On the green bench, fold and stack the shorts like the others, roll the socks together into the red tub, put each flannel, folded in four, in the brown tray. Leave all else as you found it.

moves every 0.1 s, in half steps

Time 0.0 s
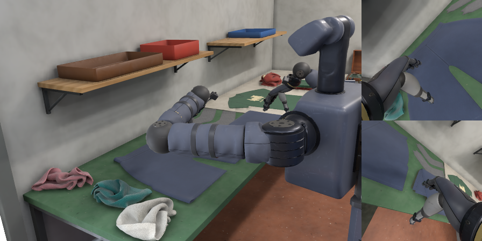C519 R604625632500600500428500569096t515488623i521606624m504606625r487607622l472604602e686622594 L498630570500600500572500431096t515512623i521394624m504394625r487393622l472396602e484594478

R500502500 L500502500
hold
L504504501501500496500
L510508500502500492500
L518512502501498486500e500500500
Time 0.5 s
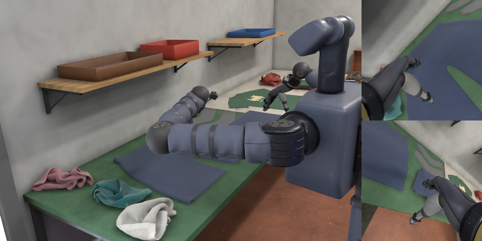C519 R604625632500600500428500569096t515488623i521606624m504606625r487607622l472604602e686622594 L499631570504600501572497431096t515512623i521394624m504394625r487393622l472396602e484594478

L526514504503498478500e500498500
L532516505504496472500e500496500
L538516506504494466500e500500500
L545514508504494462500e500500500
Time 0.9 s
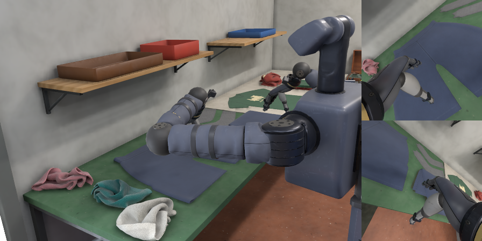C519 R604625632500600500428500569096t515488623i521606624m504606625r487607622l472604602e686622594 L508634572526597503572483433096t515512623i521394624m504394625r487393622l472396602e484595478

L552512507506492456500e499504496
L556508508505488448500e499504496
L561502510505486442500e499506496
L563494512504482437500e499506496
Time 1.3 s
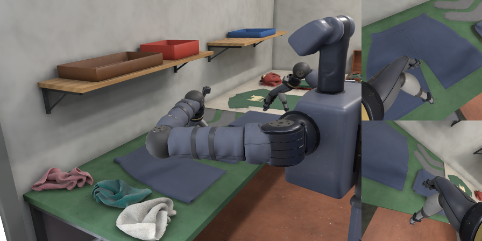C519 R604625632500600500428500569096t515488623i521606624m504606625r487607622l472604602e686622594 L522634574560579511567458438096t515512623i521394624m504394625r487393622l472396602e484597477

L562482514503478433500e499504496
L558470517500474428500e498508491
L551460520497472421500e499512494
L542450524496468417500e499512494
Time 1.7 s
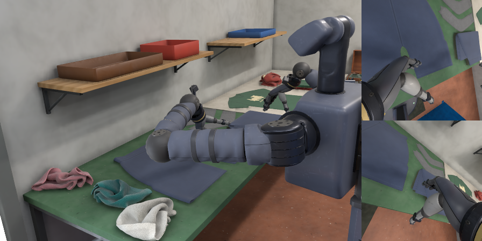C519 R604625632500600500428500569096t515488623i521606624m504606625r487607622l472604602e686622594 L535625579589537526545426450096t515512623i521394624m504394625r487393622l472396602e484599476

L528442529493464414500e498512489
L513436532489462411500e498510489
L494432536488460407500e498510489
L475432537485456404500e498510489
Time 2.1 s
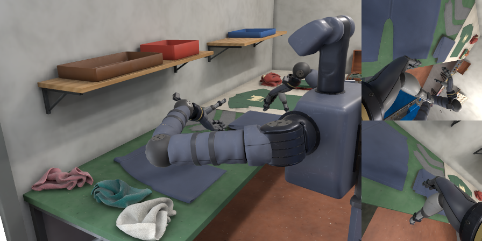C519 R604625632500600500428500569096t515488623i521606624m504606625r487607622l472604602e686622594 L536608587583480552500407464096t515512623i521394624m504394625r487393622l472396602e483602474

L454438541481456403500e500514492
L436446541477456401500e500514492
L423454542476454396500e500512492
L415466542476450394500e501510496
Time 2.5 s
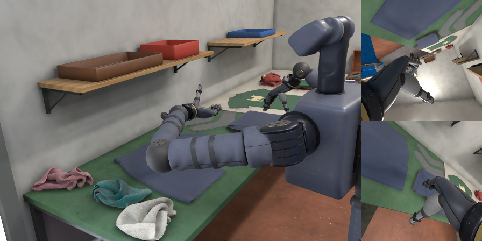C519 R604625632500600500428500569096t515488623i521606624m504606625r487607622l472604602e686622594 L520595597531447579444423470096t515512623i521394624m504394625r487393622l472396602e483606472

L421484540476450398500e502508500
L435504533476452406500e503506505
L449522526476456417500
L460538516474458424500
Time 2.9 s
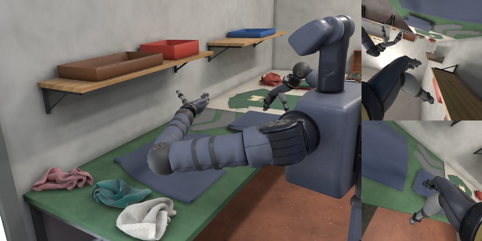C519 R604625632500600500428500569096t515488623i521606624m504606625r487607622l472604602e686622594 L504597604469463587418464455096t515512623i521394624m504394625r487393622l472396602e484608473

L466548507471458428500
L470556497471460430500
L470556489472460432500
L469554483472458434500
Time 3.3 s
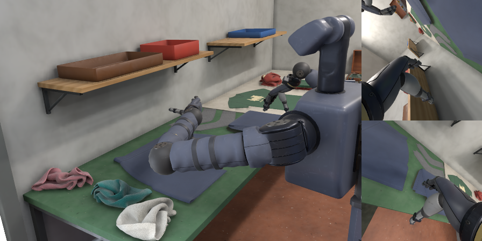C519 R604625632500600500428500569096t515488623i521606624m504606625r487607622l472604602e686622594 L495610603435507576424494435096t515512623i521394624m504394625r487393622l472396602e485609475

L468548477473458437500
L472540469474458441500
L477536464475458445500
L486530464478460450500
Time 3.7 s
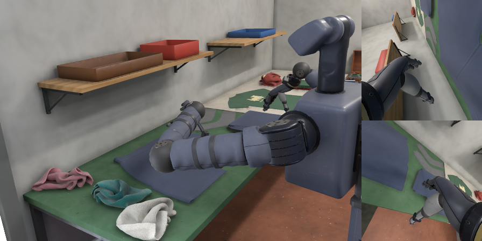C519 R604625632500600500428500569096t515488623i521606624m504606625r487607622l472604602e686622594 L490620595428549548449509415096t515512623i521394624m504394625r487393622l472396602e485608477

L492528463479464454500e498482508
L496524462481468459500
L500520461482470463500
L506518464483472467500
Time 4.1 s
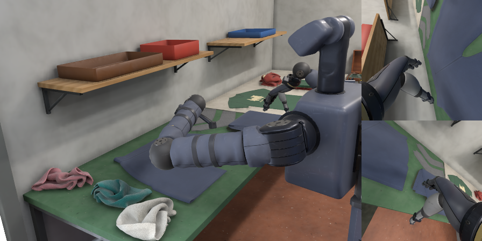C519 R604625632500600500428500569096t515488623i521606624m504606625r487607622l472604602e686622594 L490626586438575524473508404096t515512623i521394624m504394625r487393622l472396602e485607478

L507514467485476474500
L508512471486482479500
L507510477487486483500
L506506483490488488500
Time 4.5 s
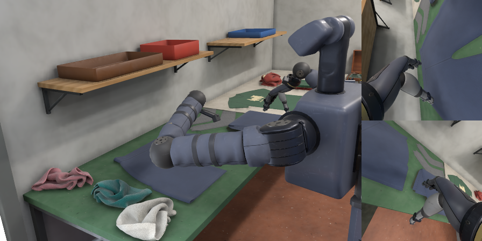C519 R604625632500600500428500569096t515488623i521606624m504606625r487607622l472604602e686622594 L492628580448585509486502401096t515512623i521394624m504394625r487393622l472396602e486606479

L505504487494492490500
L504504493497496495500
hold
hold
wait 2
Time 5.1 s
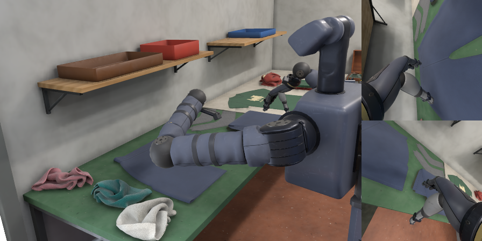C519 R604625632500600500428500569096t515488623i521606624m504606625r487607622l472604602e686622594 L492628578450587506489500401096t515512623i521394624m504394625r487393622l472396602e486606479

hold
L500504498
hold
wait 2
B500500497
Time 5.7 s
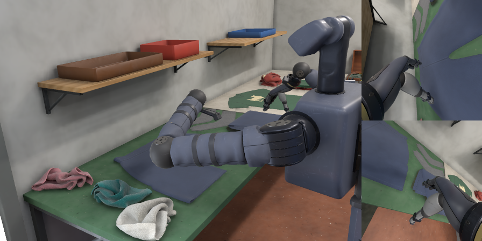C519 R604625632500600500428500569096t515488623i521606624m504606625r487607622l472604602e686622594 L492629578450586506489500401096t515512623i521394624m504394625r487393622l472396602e486606479

B500500488
B500500474
R504502501 L503502503 B500500459
B500500447
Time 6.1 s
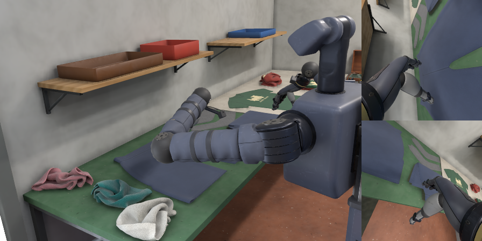C519 R618625633500600500435500576096t515488623i521606624m504606625r487607622l472604602e693622589 L502629589451587510480500402096t515512623i521394624m504394625r487393622l472396602e486606488

R504504499 L503502503 B500500438
R504504499 B500500431
R502502498 L502500500 B500500426
B500500424
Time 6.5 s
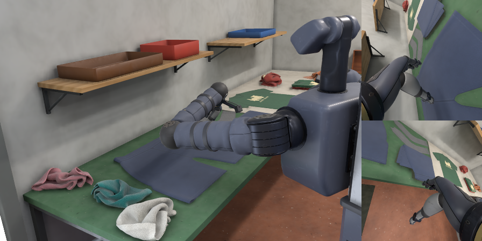C519 R650625628500600500452500588096t515488623i521606624m504606625r487607622l472604602e713622571 L527629610454587520460500408096t515512623i521394624m504394625r487393622l472396602e490606514

B500500425
B500500428
B500500434
B500500442
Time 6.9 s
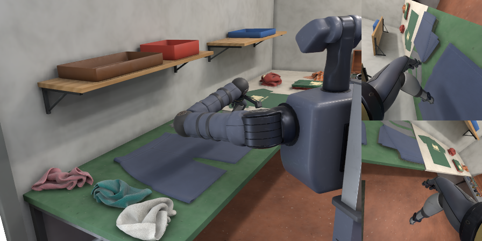C519 R680625618500600500471500596096t515488623i521606624m504606625r487607622l472604602e730622547 L556629625459586529442500418096t515512623i521394624m504394625r487393622l472396602e500606539

B500500452
R498502500 L496504499 B500500464
B500500478
R496502501
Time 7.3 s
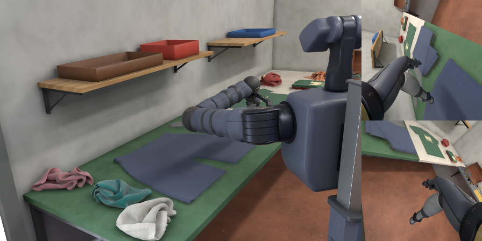C519 R692626611500600500480500598096t515488623i521606624m504606625r487607622l472604602e737622534 L569629630462586533435500424096t515512623i521394624m504394625r487393622l472396602e508606552

L496502499
L496502499
hold
hold
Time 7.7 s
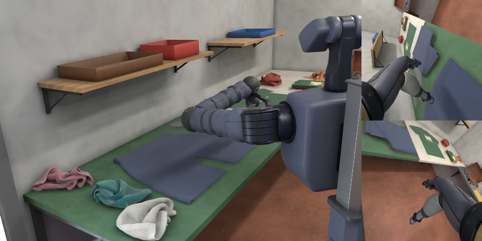C519 R692626611500600500480500598096t515488623i521606624m504606625r487607622l472604602e737622534 L569629630462586533435500424096t515512623i521394624m504394625r487393622l472396602e507606551

hold
B504500500
B515500500
B529500499
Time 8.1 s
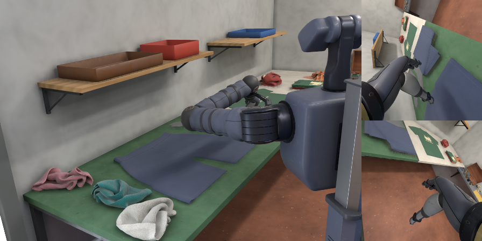C519 R691625614500600501480499598096t515488623i521606624m504606625r487607622l472604602e737622536 L568628633462586533435501424096t515512623i521394624m504394625r487393622l472396602e507606554

B543500499
B553500499
B559500499
B560500499
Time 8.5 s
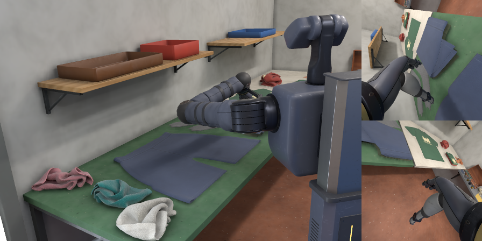C519 R687626638500600500480500598096t515488623i521606624m504606625r487607622l472604602e733622557 L564629656462586533435500424096t515512623i521394624m504394625r487393622l472396602e503606575

B559500499
B553500499
B544500499
B531500500
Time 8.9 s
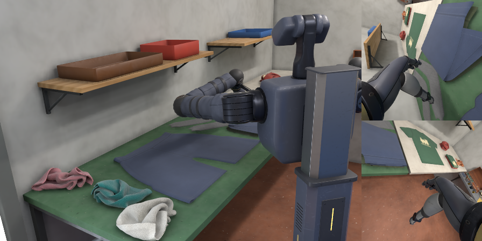C519 R683626659500600499480501598096t515488623i521606624m504606625r487607622l472604602e728622579 L560629678462587533435500424096t515512623i521394624m504394625r487393622l472396602e498606597

B516500500
B504500504
B500500515
B499500532
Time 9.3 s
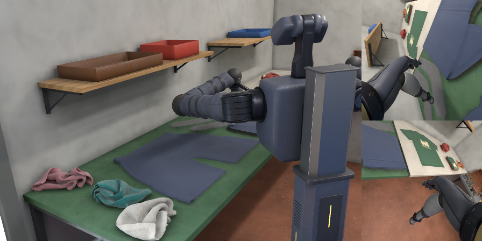C519 R679625662500600500477500597096t515488623i521606624m504606625r487607622l472604602e727622585 L556628677461586532437500423096t515512623i521394624m504394625r487393622l472396602e497606600

R495504503 L493504503 B500500547
B500500558
R496500501 B500500566
R498500498 L499502496 B500500572
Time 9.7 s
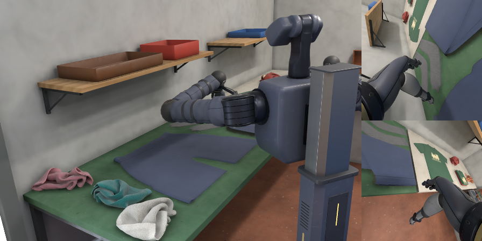C519 R654625674500600500461500592096t515488623i521606624m504606625r487607622l472604602e716622604 L529629667456586524451500413096t515512623i521394624m504394625r487393622l472396602e486606581

B500500573
B500500570
B500500563
B500500554
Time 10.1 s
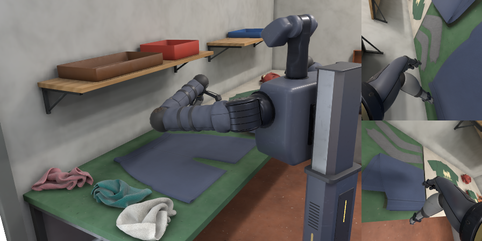C519 R623626681500600500443500582096t515488623i521606624m504606625r487607622l472604602e698622626 L503629649452587515470500405096t515512623i521394624m504394625r487393622l472396602e478606556

L502500500 B500500541
B500500526
R504502501 L503502503 B500500511
R506504501 L505502503
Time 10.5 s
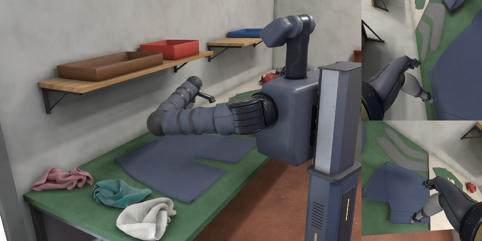C519 R614625682500600500438500578096t515488623i521606624m504606625r487607622l472604602e690622634 L496629642451587512476500403096t515512623i521394624m504394625r487393622l472396602e476606545

hold
hold
hold
R490502488500492500500t500501500r500499500l500499500 L495502505t500499500r500501500l500501501
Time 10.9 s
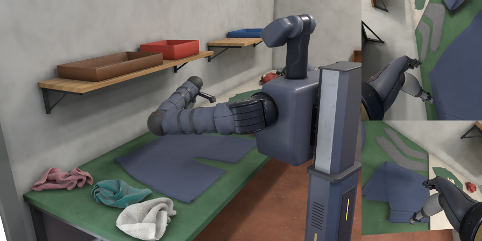C519 R614626681500600500437500578096t515488623i521606624m504606625r487607622l472604602e690622633 L496629643451586512476500403096t515512623i521394624m504394625r487393622l472396602e477606545

R483502476500482500500t500506502i500497501m500498500r500497500l500498501 L492502510500502498500t500494502i500503501m500502500r500503500l500502501
R480504471500478500500t500502501m500497500 L489504514t500498501m500503500
R478504469500478500500t500502501i500497501m500496500r500497500l500499501 L487504513500502498500t500498501i500503501m500504500r500503500l500501501
R476504468500476500500t500504501i500498501m500500501l500499501 L487504513t500496501i500502501m500500501r500502500l500501501
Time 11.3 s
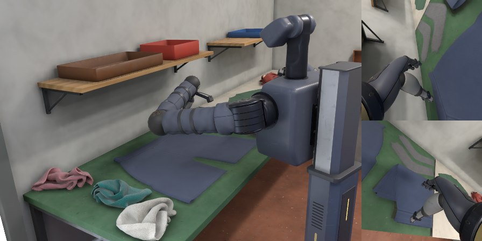C519 R610626675500600500426500567096t515491624i521603625m504603625r488603622l472603603e689623633 L494629646453587513475500403096t515509624i521397625m504397625r488397622l472397603e477606546

R476504468500476500500t500511502i500496501m500499500r500497500l500497502 L487504513498502500500t500489502i500504501m500501500r500503500l500503501
R476506468500474500500t500504501i500498501m500499500l500498501 L487506513498504498500t500496501i500502501m500501500l500502501
R478508469500474502500t500512502i500494501m500495500r500496500l500497502 L487506513t500488502i500506501m500505500r500504500l500502501
R477508466500472502500t500497499i500501499m500496500 L487510513500502498500t500503499i500499499m500504500
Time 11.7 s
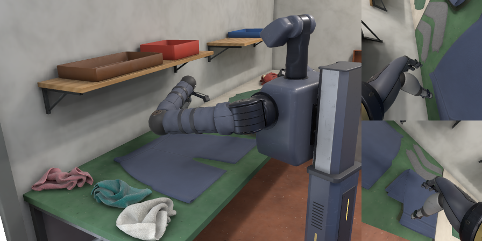C519 R605627668500600500414500552082t515501626i521597627m504601626r488599622l472599605e688624634 L491630649454588513473500404082t515499626i521403627m504399626r488401622l472400605e478606547

R475508464500472500500t500499499i500499499m500496500r500496500l500498501 L486510515500502498500t500501499i500501499m500504500r500504500l501500500
R475510466500470500500t500496498i500500499m500496500 L486510515500502498500t500504498i500500499m500504500l500501500
R475512466498470500500t500505501i500497501m500498500r500496500l500497501 L484512517500504498500t500495501i500503501m500502500r500504500l500504502
R475512464498468500500t501523501i500489501m500493500 L484514517t500477501i500511502m500507500
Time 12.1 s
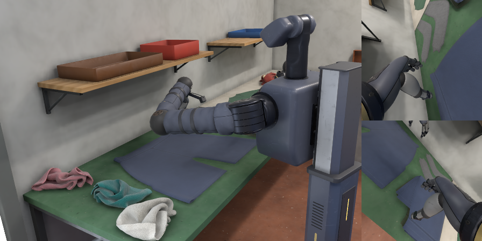C519 R599628661500600500405500531080t515501626i521595626m504597626r488595622l472596607e686624635 L488632652456588514471500404080t515499626i521404626m504403626r488405622l472402606e478607548

R475514464500466500500t500502499i500497499m500496499r500496500l500498501 L484514517498502498500t500498500i500503500m500504500r500505500l500500501
R475514464500466502500t500495499i500501499m500495500r500497500l500498501 L484516515498504498500t500505498i500499498m500505499r500503500l500503501
R475516466500466502500t499492498i500501499m500496500r500495500l501496502 L484516515t500509498i500499498m500504500r500505500l501504502
R475516466500466500500t500503500i500498500m500498500 L484518515500504498500t500502499i500501499r500503500l500504502
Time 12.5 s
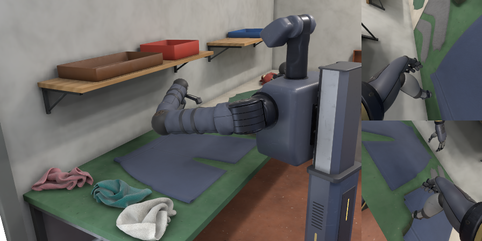C519 R594631653500600500400500506073t515503625i521592626m504590625r488591622l472593608e683626637 L484635656457589514469500405073t515498625i521408625m504410625r488410621l473408608e480607550

R475518466500464500500t501519499i500490500m500496499r500496500l500496501 L484518517t500497500i500505500m500505500r500505500l500504501
R477518466500464500500t500502500i500496500m500496500r500497500l500497501 L484518517498502498500t500496500i500505500
R478518469500466500500t500500499i500497499m500495500r500495500l500496501 L486520515498504498500t500491500i500505500m500502500r500504500l500504500
R480518471498466502500t499500500i500499500m500498501 L487518513500504498500t501476498i500512500m500506500r500503500l499500499
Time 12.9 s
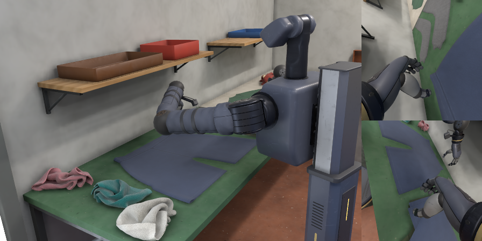C519 R589635646500600501402500480060t515510625i521586625m504586625r488586622l473588609e678629639 L481639659459590514466500406062t515491625i521414625m504414625r488414621l473416611e481608553

R482520471498466502500t500511499i500495500m500498500r500496500l500496500 L485518513500502498500t500496500i500504500m500504500r500504500l499499499
R481520473500468500500t500502500i500497500 L485518513500502498500t500495500i500505500m500504500l499499498
R483520476500470500500t501510499i500492500m500495500r500498500l500497500 L487520511500504498500t499508500i500499500r500503500l499499499
R485522476500470500500t500495500i500499500m500497500l500499500 L489520512l500502499
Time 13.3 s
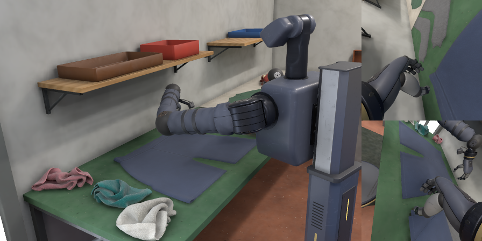C519 R585639641500600500410500457047t515518624i521580625m504583625r488583622l473584609e672632640 L478643662461591515464500407051t515485624i521420625m504418625r488418622l473416610e483609554

R486526479500470500500t500497500i500499500m500497500r500498500l500498500e470518504 L487520511500502500500t500503500i501500500m500502500r500502500l500500499
R488530481500472500500e471518502 L490522510498504498500i500501500l500501499
R488530481500474500500t500499500i500499500m500498500r500498500l500498500 L492524508i500501500m499500500r500502500
R489532483500476500500i500499500l500499500 L492524508500502500500t500495500i500503500m500501500l500501500
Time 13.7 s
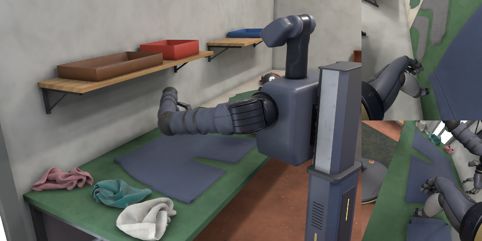C519 R582644636500600500420500439051t515514624i521580625m504580625r488581622l473582609e666636640 L476647664462591515462500407052t515487624i521420625m504419625r488420622l473418609e485611556

R489532485500476500500m499500500r500498500l500499500 L490524506500502500500t500498500i500501500m500502500l500501500
R491532486500476500500t500505500i500497500m500499500 L490524506500502500500t500494500i500503500
R491530486500478500500t500502500i500498500m500498500r500498500l500499500 L492522508500502500500t499500500i500501500m500502500r500501500l500502500
R492530488500478500500t500506500i500496500l500499500 L492522506500502500500l500501500
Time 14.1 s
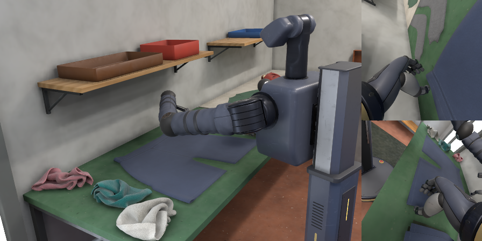C519 R580651633500600500432500427046t515517624i521577625m504579625r488579622l472581609e663639640 L474651666462591516461500408045t515483624i521423625m504422625r488421622l473419609e487612558

R494528488500480502500t500499500i500501500 L493522505500502500500t500502500
R495518493500488500500i500501500 L495514503
L500506502
hold
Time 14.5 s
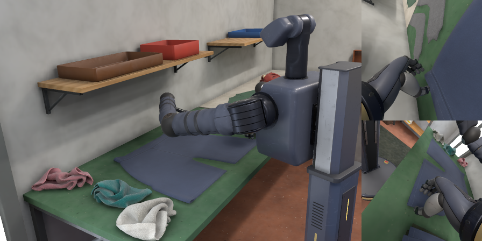C519 R579654632500600500438500422046t515516624i521578625m504578625r488578622l472581609e661640640 L474654666462591516460500408047t515484624i521423625m504422625r488421622l473420609e488613559

hold
hold
Re513474515
Re523450528
Re528438531
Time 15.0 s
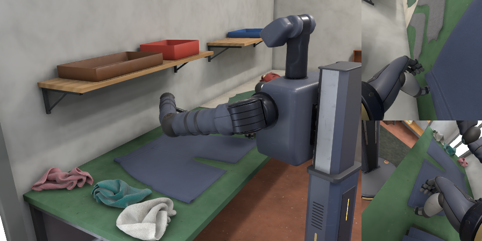C519 R579653632500600500438501422047t515516624i521578625m504578625r488578622l472581609e663636642 L474654666462591516460500408047t515484624i521423625m504422625r488421622l473420609e488613559

Re524438528
Re521440525
Re518442522
Re514444520
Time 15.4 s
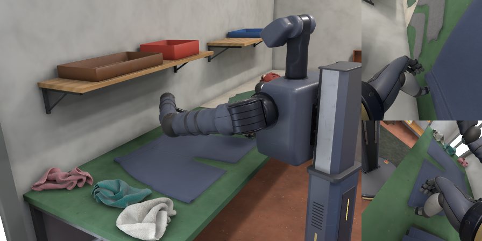C519 R579653632500600500438501422047t515516624i521578625m504578625r488578622l472581609e668623647 L474654666462591516460500408047t515484624i521423625m504422625r488421622l473420609e488613559

Re513450515
hold
hold
hold
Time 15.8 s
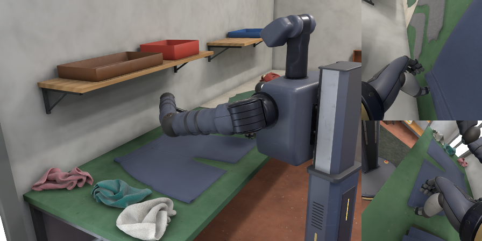C519 R579653632500600500438500422047t515516624i521578625m504578625r488578622l472581609e669617649 L474654666462591516460500408047t515484624i521423625m504422625r488421622l473420609e488613559

hold
R500510500 L500510500
R500520500 L500520500
R500526500 L500526500
R500524500 L500524500
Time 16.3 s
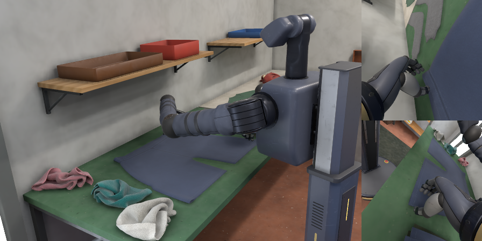C519 R580657632500600500438500422047t515516624i521578625m504578625r488578622l472581609e670619649 L474657666463591516460500408047t515484624i521423625m504422625r488421622l473420609e488614559

R500516500 L500518500
R500510498 L500514500
R500508500 L500512500
R500508500 L498510500
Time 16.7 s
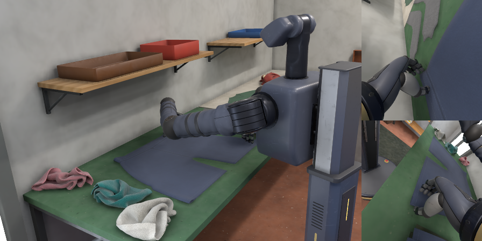C519 R580659632500600500438500422047t515516624i521578625m504578625r488578622l472581609e670619648 L474660666462591516460500408047t515484624i521423625m504422625r488421622l473420609e489616559

R500508500 L498508500
L498508500
R500506500
R500506502 L498508500i500499500
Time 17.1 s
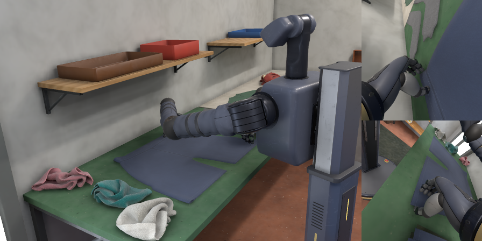C519 R580660632500600500438500422047t515516624i521578625m504578625r488578622l472581609e670620648 L474660666463591516460500408047t515484624i521423625m504422625r488421622l473420609e489616559

R500508502
R498508500
R498510500 L498508500
Rt500501500i500499500r500499500 Lt500499500m500501500r500501500l500502500
